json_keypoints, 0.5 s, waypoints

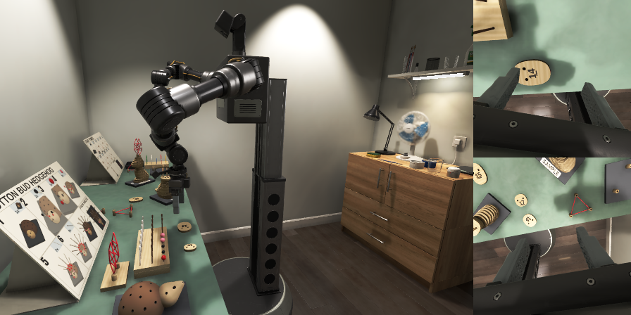R 440 -279 322, 1 0 -100, 14 -99 0, 66. L 333 247 81, 0 0 -100, -18 -98 0, 87. Base. Camera 297 1176 480, -20 -96 -22, -98 20 2
{"right": {"points": [438.3, -279.3, 442.4, 434.0, -236.8, 322.3, 446.1, -321.9, 322.5]}, "left": {"points": [333.7, 247.6, 201.2, 324.0, 194.5, 81.4, 342.9, 299.7, 80.9]}, "base": [0.0, 0.0, 0.000]}

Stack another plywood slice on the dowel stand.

{"right": {"points": [437.8, -279.2, 441.8, 433.5, -236.8, 321.7, 445.6, -321.9, 322.0]}, "left": {"points": [313.3, 286.7, 164.4, 320.8, 233.2, 44.6, 305.1, 339.0, 44.1]}, "base": [0.1, 0.0, -0.001]}
